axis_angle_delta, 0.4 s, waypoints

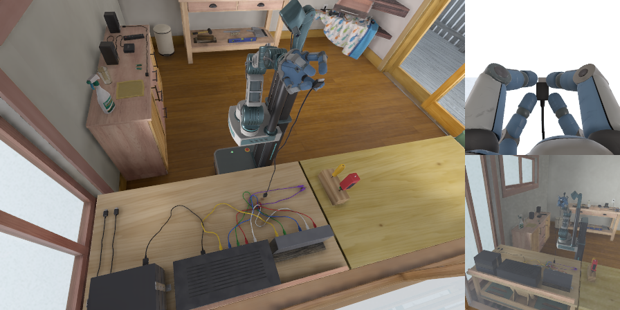R 90 533 749, -1 94 35, 70 26 -66, 29, tips 0 -23 156, 20 0 155, 0 25 157, -25 0 157. Base. Camera 440 966 1083, -18 -54 -82, -97 22 7

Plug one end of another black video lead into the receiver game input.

position: 0.0 0.0 0.0; gripper: 1.4; thumb: 0.0 0.0 0.0; index: 0.0 0.0 0.0; middle: 0.0 -0.4 -0.1; ring: 0.4 0.0 -0.1
base: 0.0 0.0 0.0
